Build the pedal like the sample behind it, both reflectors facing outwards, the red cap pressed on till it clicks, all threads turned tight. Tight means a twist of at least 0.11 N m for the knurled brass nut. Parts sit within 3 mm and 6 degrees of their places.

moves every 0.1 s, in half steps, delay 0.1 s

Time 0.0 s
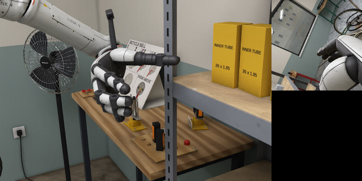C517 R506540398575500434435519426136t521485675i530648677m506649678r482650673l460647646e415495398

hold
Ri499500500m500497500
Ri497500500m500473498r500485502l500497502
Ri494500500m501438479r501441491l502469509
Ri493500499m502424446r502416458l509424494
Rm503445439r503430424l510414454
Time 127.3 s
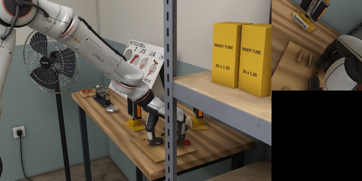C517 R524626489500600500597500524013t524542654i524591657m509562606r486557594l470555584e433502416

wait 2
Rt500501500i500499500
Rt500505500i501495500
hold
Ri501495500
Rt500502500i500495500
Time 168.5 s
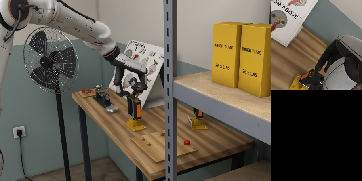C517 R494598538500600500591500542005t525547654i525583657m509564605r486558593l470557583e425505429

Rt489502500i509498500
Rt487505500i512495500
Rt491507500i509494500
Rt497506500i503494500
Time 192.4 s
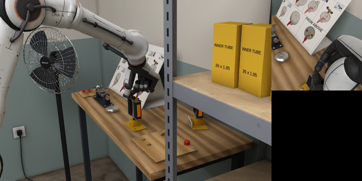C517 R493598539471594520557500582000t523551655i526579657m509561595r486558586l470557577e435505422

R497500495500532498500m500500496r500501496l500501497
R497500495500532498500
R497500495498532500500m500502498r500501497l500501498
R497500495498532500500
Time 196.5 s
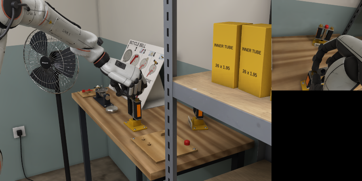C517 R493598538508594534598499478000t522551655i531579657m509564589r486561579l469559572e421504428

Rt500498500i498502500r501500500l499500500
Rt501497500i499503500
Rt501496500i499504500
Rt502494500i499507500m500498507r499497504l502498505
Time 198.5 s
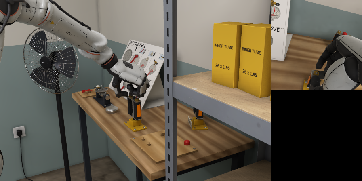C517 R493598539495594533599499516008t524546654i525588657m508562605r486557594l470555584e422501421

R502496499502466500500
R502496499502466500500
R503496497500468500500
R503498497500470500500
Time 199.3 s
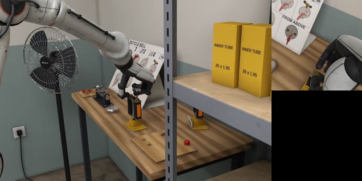C517 R494598539479594527579500561008t524545655i525588657m508562605r486557594l470555584e428501419

R502498500500468500500
R500498500500466502500
R500498500501464502500
R500498500502466500500
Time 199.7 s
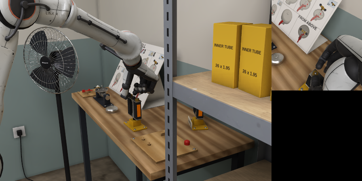C517 R494598539473594520561500579008t524546655i525588657m508562605r486557594l470555584e432504421

R500498500502468500500
R500496500501480502500
hold
hold
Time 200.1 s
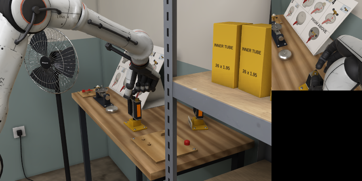C517 R494598539470594516545500589008t524546655i525588657m508562605r486557594l470555584e437506424

Rt500502500i500497500
Rt500504500i500494500
Rt500504500
Rt500504500i501494499
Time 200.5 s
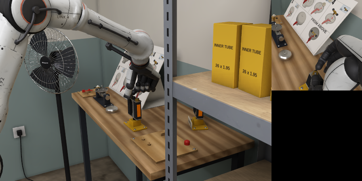C517 R494598539469594516545500589003t524548655i525585657m508562605r486557594l470555584e438507424

Rt500503500i501494499
Rt500498500i501494500
Rt500499500i500499500
Rt500503498i500497498m500500499r500501499l501501499
Ri500497497m500500497r500501497l501501498
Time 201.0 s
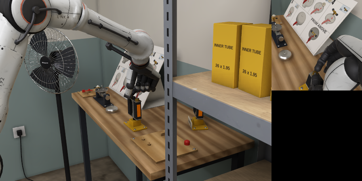C517 R494598539469594516546500589001t524549655i526580657m508562605r486557594l470555584e438507424

Rt501505498i501496498m500500496l500501497
Rr500500497l500500498
hold
Rm500500499
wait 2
R499498498500512500500
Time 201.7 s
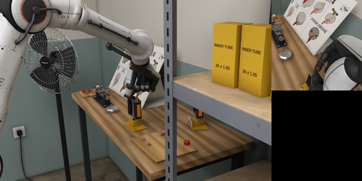C517 R494598539469594516546500589000t524550654i527580657m509562601r486557590l470556581e438507424

R497498495500526500500
R497500495500534498500
R497500495500534498500
R497500497500532500500
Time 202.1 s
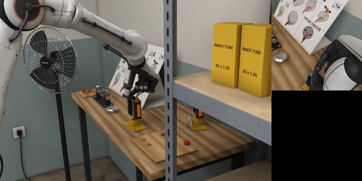C517 R494598539472594521559500581000t524550654i527580657m509562601r486557590l470556581e434504421

R497500497500532500500
R497500497499534498500t501505498i500495498m500500499r500501498l500500499
R494500499499532498500
R494500499500530500500t502507498i500495498m500500498l500501498
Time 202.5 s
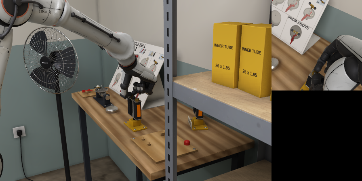C517 R494598539478594527577500563000t523550654i527579656m509562601r486558589l470556581e429502419

R494500499500530500500i501494497r500500499
R494500499498530500500t504508498i501493497m500500498r500500499
R494500501498532500500
R496500501500524498500t505508497i502491496m500500498r500500498l501500499
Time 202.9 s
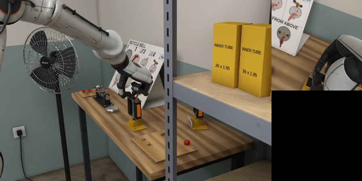C517 R494598539485594531590500544000t522551654i526579657m509562599r486558588l469557579e425501418

hold
Rt505510496i502490495l501500498
hold
Rt505511495i501489494m500500499r499501499
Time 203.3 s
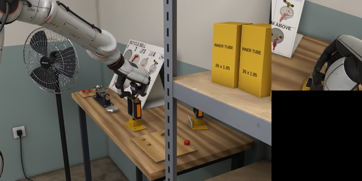C517 R494598538489594533594499534000t522551654i527579657m509562597r486558586l470557578e424501418

R498502501500512500500
R496502501500528502500
R494502501500536500500t506513494i503488493m500501498r500501498l500501499
R494500501498536500500
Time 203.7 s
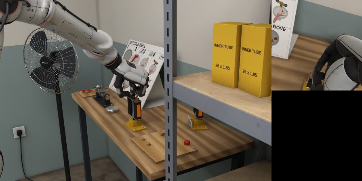C517 R494598538492594534598500522000t522551654i526579657m509562596r486559585l470557577e423501419

R496500501498528500500
Rt506514494i501486492m500500499l501500499
Rt506515493i501485491m500500499r500501499
hold
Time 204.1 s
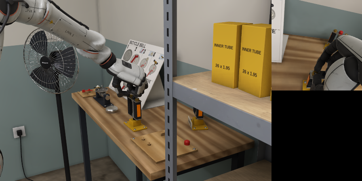C517 R494598538498594534600499507000t521551654i526579657m509563594r486559584l469558576e422501422

Rt507516492m500500499r500501498l500500499
R498502501500512500500
R496502501500528500500t507517491i503484490m500500498l500501499
R496502501500536500500
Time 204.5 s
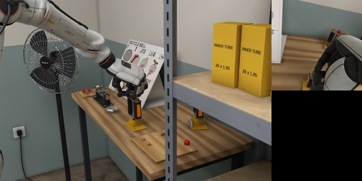C517 R494598538500594534600499501000t521551654i526579657m509563593r486560582l469558575e422502422

R495502503500538500500t508519491i504483490r499500499l501501499
R497500503500528500500
Ri504482489m500501499r500501498l500500499
R500502502t509520490i504481488l500500499
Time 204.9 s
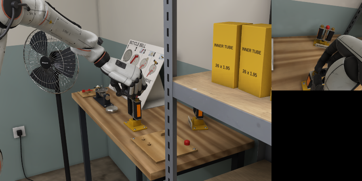C517 R493598538508594534598499479000t521551654i526579657m509563591r485560581l469559574e421504428

hold
R500498498500500500500
hold
hold
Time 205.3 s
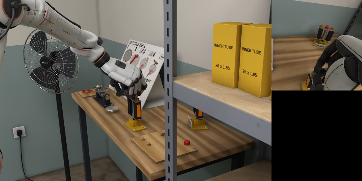C517 R493598538508594534598499479000t521551654i527579657m509564590r486561580l469559573e421504428

hold
hold
R500498498500500500500t509520490m500500499
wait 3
Rt505513494i501488493
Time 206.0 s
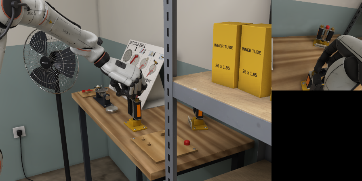C517 R493598538508594534598499480000t522551654i527579657m509564589r486561580l469559573e421504427

Rt501502499i500498499
Rt500499500i501501500
Rt500498500i501502500
Rt500497500i500503500
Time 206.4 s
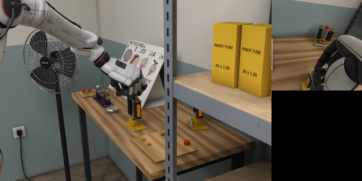C517 R493598538508594534598499479000t522551654i527579657m509564589r486561580l469559573e421504427

Rt500497500i500503500
Rt501495500i499507500m500499505r500499502l501498503
Rt502497500i499506500m500499508r500495505l501497504
Rm500500508r500497508l501496505
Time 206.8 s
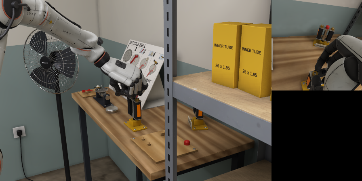C517 R493598538508594534598499479006t523546654i526585657m509563592r486560581l469558574e421504428

Rt501500500i499501500m500500508r500499505l501499507
Rm500499507r500500503l501500505
Rm500499506r500500503l500501504
Rm500500503l500500503
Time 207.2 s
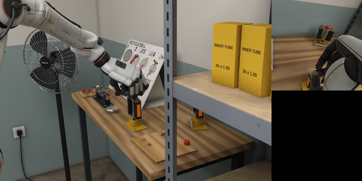C517 R493598538508594534598499479008t524545654i525588657m509562603r486557588l470556581e421504428

Rm500500502r500500503
Rr500500503l501500502
R499498496500498500500t500498500i499502499r500500503
R501496496500494500500
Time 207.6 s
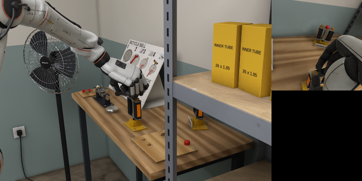C517 R493598538508594533598499479008t524545654i525588657m509562605r486557592l470556584e421504428

R501492496502486500500i500501500
R501488494502476500500
R504486491500468500500
R507488489500466502500
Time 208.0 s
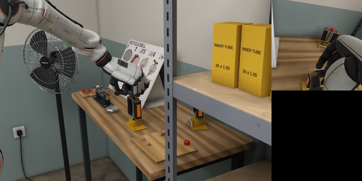C517 R493597538503594534600499493010t524544654i525589657m509562605r486557593l470556585e421502424

R507492489500466502500
R508492485502464500500
R508494483502466500500
R510492484502470500500
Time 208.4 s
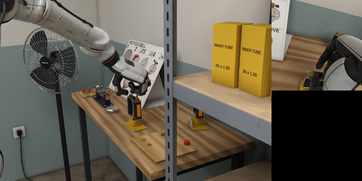C517 R494595535493594534598500520010t524544654i525589657m509562605r486557593l470556585e422500418

R510496484500474500500
R510496484500478500500
R510496486502480500500
R507496487502480500500
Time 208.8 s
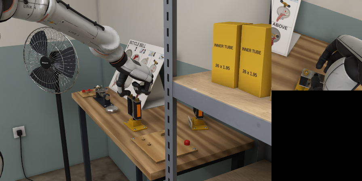C517 R496595533487594531592500538010t524544654i525589657m509562605r486557593l470556585e423499414

R507498487500482500500
R507498487500482500500
R507500487500482500500
R507500487500482500500
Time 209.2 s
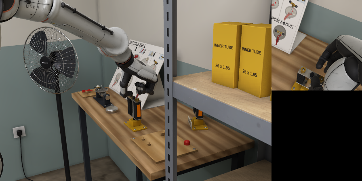C517 R498595530482594529586500551010t524544654i525589657m509562605r486557593l470556585e425499413

R505498489500482500500
R507498489500480500500
R507500489500478500500
R507502489502476500500
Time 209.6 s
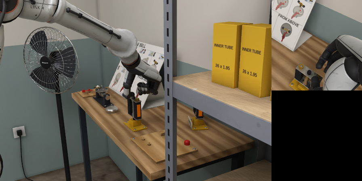C517 R499595528479594526577500564010t524544654i525589657m509562605r486557593l470556585e427499413

R504504491500474500500
R504504493500472500500
R504504493500468500500
R503508495501468502500
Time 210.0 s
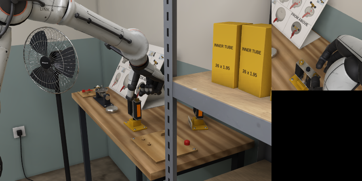C517 R500596527474594521562500578010t524544654i525589657m509562605r486557593l470556585e431501414

R502508499501472502500
R500506498502478500500
R500504498500486500500
hold
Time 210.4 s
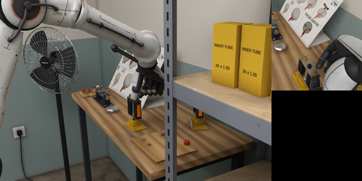C517 R500598526470594516546499589010t524544654i525589657m509562605r486557593l470556585e437504418

hold
hold
R499498498t501502500i500498500
R497498497t500506500i500495500
Ri500495500
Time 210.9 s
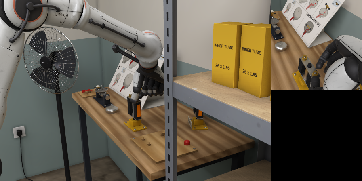C517 R500598526469594515545500589007t524546654i525587657m509562605r486557593l470556585e438504418

Rt500504500i500495500
Ri501495500
Rt501502500i501495500
Rt500503500i501494500
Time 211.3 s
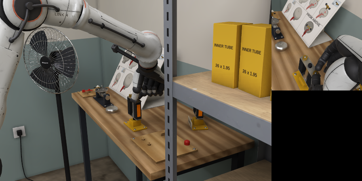C517 R500598526469594515545500589001t524550654i526582657m509562605r486557593l470556585e438504418

Rt500499500i500499499
Rt500502498i500497497m500500499r500500499l500500498
Rt501504498i501495497m500500497r500500498l500500497
R499498498500502500500r500500497
R499498498500514500500m500500497
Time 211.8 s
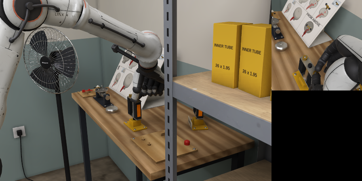C517 R500598526469594516545500589000t524551654i526580656m509562603r486557592l470556583e438504418

R497498495500526498500l501500499
R497498495500532498500r499501499
R497500495500534500500
R497500495500532500500
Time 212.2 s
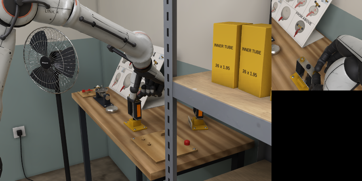C517 R500598526473594522564500577000t524551654i526580657m509562601r486558590l470556581e432501415

R497500495500532498500t501505499i500495498m500500498r500500499l500500499
R497500495500532498500
R495500497498534500500t502506498i501494497r500501498l500501498
R495502497498532500500
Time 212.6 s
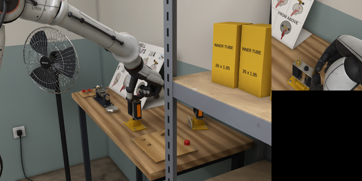C517 R500598526479594528579500561000t523551655i526580657m509562599r486557589l470556581e428500413

R495502497500530498500t502507497i501492497m500500498r500501498
R494502499500528498500
R494502499498528500500t503508496i501491496l501500499
R496502499498522500500
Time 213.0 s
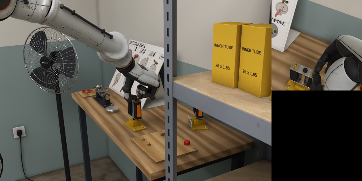C517 R500598525486594532591499542000t522551654i526580657m509562598r486558587l469557579e424498411

R498502500500512500500t504510496i502491495m500500499r500500498l501500499
R498502500500504500500
Rt505511495i502490494m500500498l500500499
hold
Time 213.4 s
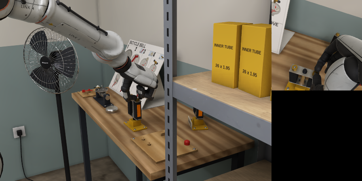C517 R500598525488594533594499535000t522551654i526579657m509562597r486558586l470557578e423498411

R496502501500506500500t505512495i502489494r500501499l500501499
R496502499500520500500
R494502499498530500500t505513494i502488493m500501498r499501498l501500499
R494502501498536500500
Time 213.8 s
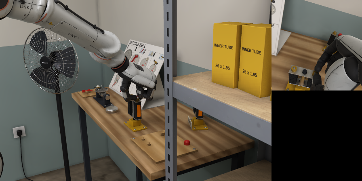C517 R500598525491594534597500525000t522551654i526579657m509562595r486559585l469558577e422498411

R494502501500534500500t506514493i502486492l501500499
R496502501500518500500
Rt508515493i503485492m500500499r500501498l500501499
hold
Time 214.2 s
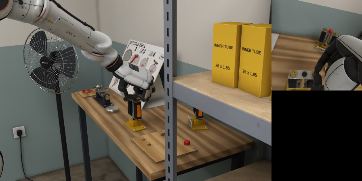C517 R500598525498594535600500507000t520552654i526579657m510563594r485559584l469558576e421498413

Rt508516492i503484491m500500498l500500499
R498502500500506500500
R496502499500520500500t508518491i503483490r500501499l501500499
R496502501500532500500
R494502501500538500500
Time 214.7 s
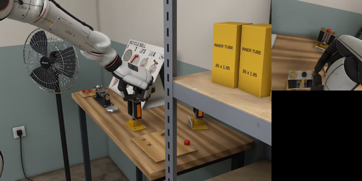C517 R500598525500594535600500501000t521552654i526579657m510563592r486560582l469558575e421499414

R496502501500534500500t509519490i504482489m500501499r500501498l500501499
R496502501498520500500
R498502501t509520490i504481489m500501498l500500499
R500502502500502502500
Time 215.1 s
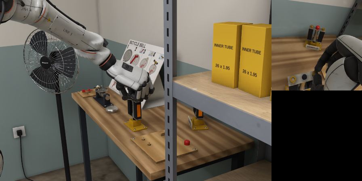C517 R500598525508594534598499479000t521552654i526579657m510564591r486561580l469559573e421500419

hold
hold
R500498498500500500500
hold
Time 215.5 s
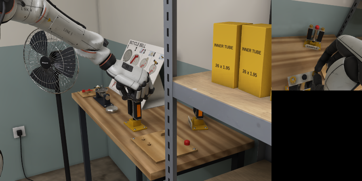C517 R500598525508594534598499479000t521552654i526579657m510564589r486561580l469559573e421500419

Rt510521489l501500499
hold
R500498498500500500500
hold
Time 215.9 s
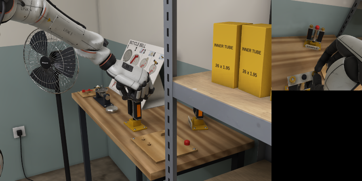C517 R500597525508594534598499479000t521552654i526579657m510564589r486561580l469559572e421500419

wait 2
Rt508518491i503484491
Rt503508497i501493497
Rt500499500i500501500
hold
Rt500498500i500502500
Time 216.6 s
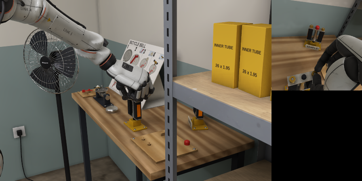C517 R500597525508594534598499480000t522551655i526579657m510564589r486561580l469559572e421500418

Rt500497500i499503500
Rt501495500i499506500m500499503r501499502l500499502
Rt502495500i499507500m500499508r501496505l500498505
Rt502498500m499499508r501496506
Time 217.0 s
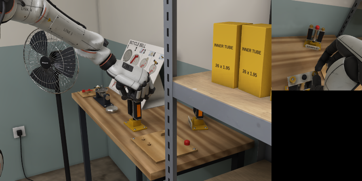C517 R500598525508594534598499480004t522548655i525583657m510564590r486561580l469559573e421500419

Rm499500509r499498508l501498507
Rm500500503l501500505
Rm500500503r499499504l500500504
Rm500500503r500500503l500500502
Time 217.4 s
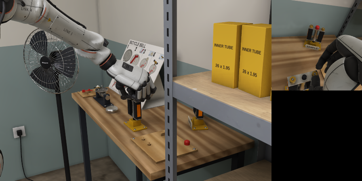C517 R500597525508594534598499479008t524546655i525588657m509563600r486557589l469556580e421500419

Rr500500503l500500502
Rm500500503l501500502
Rm500500503r500500502
R500500500500490500500l501499501
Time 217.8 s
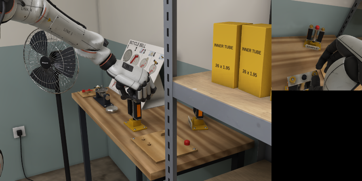C517 R500597525508594534598499479008t524546655i525588657m509562603r486557593l469556583e421500419

R500502502500474500500m500500502
R502500500500464500500
R502498499500462500500
R502498499502462500500
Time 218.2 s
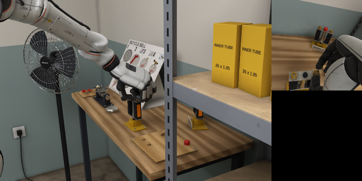C517 R500598526501594534600499499008t524546655i525588657m509562605r486557594l470556584e421499416

R501498496502462500500
R503498497502462500500
R502496499502464500500
R502498499500468500500
